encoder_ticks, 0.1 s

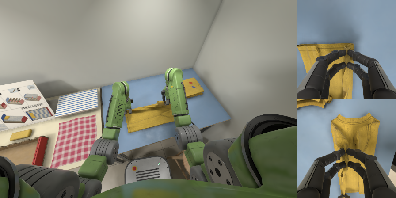R joints 0 -13 65 60 120 147 -65, 498 -201 883, 1 0 -100, -100 -9 -1, 0, tips 18 -9 145, 18 7 144, -18 9 144, -18 -8 144. L joints -15 -6 49 65 128 137 -32, 493 86 829, 0 0 -100, 100 9 0, 0, tips 19 9 145, 18 -7 144, -18 -8 144, -18 8 145. Torso joints 702. Base. Head -8 56. Camera 104 -10 1536, 55 -8 -83, -14 -99 0
2052,1905,2792,2729,3418,3720,1310,0,18,-9,145,18,7,144,-18,9,144,-18,-8,144,1877,1979,2608,2783,3505,3610,1688,0,19,9,145,18,-7,144,-18,-8,144,-18,8,145,702,0,0,2048,1957,2686

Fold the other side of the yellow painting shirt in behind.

2055,1840,2805,2777,3420,3718,1308,0,18,13,133,18,-24,124,-18,-23,124,-18,24,124,1872,1962,2610,2797,3505,3610,1692,0,19,-14,132,18,24,124,-18,23,124,-18,-24,124,702,0,0,2048,1955,2686
